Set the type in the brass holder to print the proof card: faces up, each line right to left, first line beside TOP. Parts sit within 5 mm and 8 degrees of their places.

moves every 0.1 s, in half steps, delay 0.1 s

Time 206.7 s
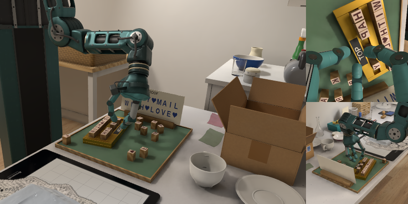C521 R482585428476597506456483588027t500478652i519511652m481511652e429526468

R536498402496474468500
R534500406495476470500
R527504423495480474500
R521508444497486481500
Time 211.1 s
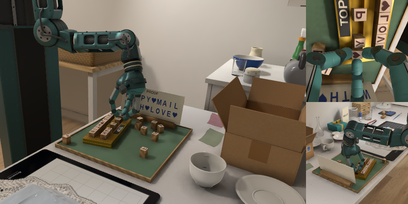C521 R479589455481598503429484569012t500483652i515509652m493504648e412528475

R485504489491498468500
R484502481494500474500
R487500473498500484500
R492500471
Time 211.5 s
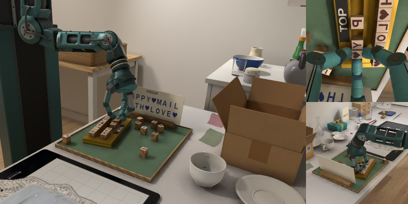C521 R476589451499600499427500569012t500483652i515509652m493504648e399527478

R494502472
R494502474
R492500473498500499500
R494500474
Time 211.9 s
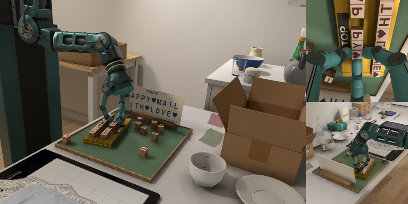C521 R475589445500600499427501568012t500483652i515509652m493504648e400527479

R495500481
R497500490
hold
R500500500
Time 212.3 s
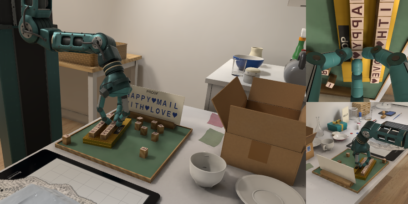C521 R474589443500600498427501569012t500483652i515509652m493504648e400527480

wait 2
Rt500503499i496497498
R500500500500502500500t500501500i499500500
Rt500499500i501501500m499501500
Rt500498500i502501500m498501500
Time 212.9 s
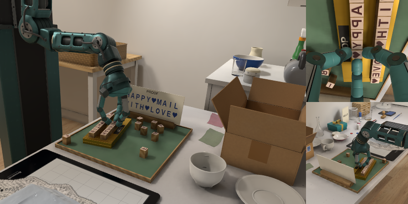C521 R474589443500600498428501569014t500482653i516509653m493504648e400527480

R500500500m497502500
R500500500502502501500i502501500
Rt500499499
Ri502501500
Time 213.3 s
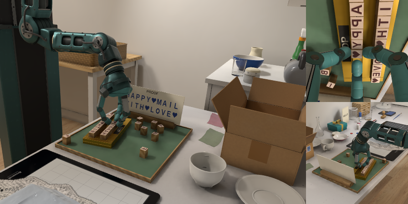C521 R474589443500600499428501570017t500480652i517510652m490506648e400527480

hold
Rt500501500
Ri502501501
R500494500i503501501
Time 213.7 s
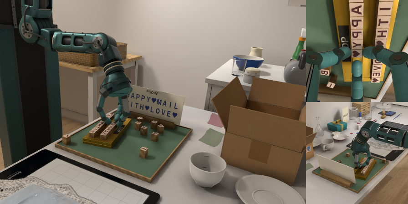C521 R474589443500600499428500570018t500480652i517510652m490506648e400527480

R500488500500498500500t500499500i504502501
R500478500i502501501m498501501
R503472499498504499500i499500500m496502502
R516482493496526494500m495503503
